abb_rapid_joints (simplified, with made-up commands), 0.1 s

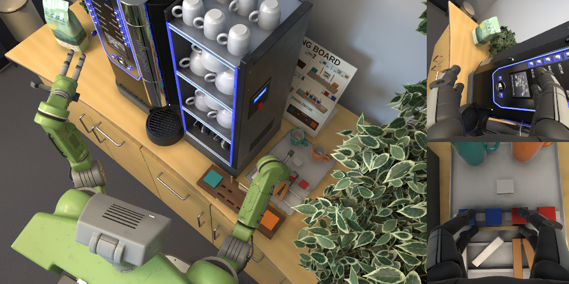R joints -2 -1 56 61 137 109 -109, 641 -209 28, 46 -12 -88, -26 -97 0, 71, tips 18 -46 147, 18 41 147, -18 47 147, -18 -46 146. L joints 49 11 80 84 137 144 -89, 442 525 440, 74 50 -44, 60 -20 78, 126, tips 18 74 147, 18 -74 147, -18 -74 147, -18 74 147. Torso joints 641. Base. Camera -19 -275 1493, 39 23 -89, 47 -88 -2
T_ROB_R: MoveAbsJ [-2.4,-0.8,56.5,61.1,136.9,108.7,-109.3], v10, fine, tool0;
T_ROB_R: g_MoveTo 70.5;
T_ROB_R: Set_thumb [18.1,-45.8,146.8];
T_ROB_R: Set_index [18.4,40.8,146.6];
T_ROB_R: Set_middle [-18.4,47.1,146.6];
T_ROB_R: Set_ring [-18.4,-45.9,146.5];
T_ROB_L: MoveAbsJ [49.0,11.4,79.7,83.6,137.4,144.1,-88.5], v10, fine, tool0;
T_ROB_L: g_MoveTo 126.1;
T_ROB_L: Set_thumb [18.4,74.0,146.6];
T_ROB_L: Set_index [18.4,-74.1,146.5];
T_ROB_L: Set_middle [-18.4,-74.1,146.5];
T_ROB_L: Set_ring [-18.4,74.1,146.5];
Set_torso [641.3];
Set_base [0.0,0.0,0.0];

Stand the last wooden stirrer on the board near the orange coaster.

T_ROB_R: MoveAbsJ [-2.3,-0.7,56.2,61.0,137.0,108.5,-109.3], v30, fine, tool0;
T_ROB_R: g_MoveTo 76.2;
T_ROB_R: Set_thumb [18.1,-49.8,146.8];
T_ROB_R: Set_index [18.4,49.8,146.6];
T_ROB_R: Set_middle [-18.4,50.1,146.6];
T_ROB_R: Set_ring [-18.4,-49.9,146.5];
T_ROB_L: MoveAbsJ [48.9,11.4,79.7,83.5,137.3,144.1,-88.5], v10, fine, tool0;
Set_base [0.0,0.1,0.0];
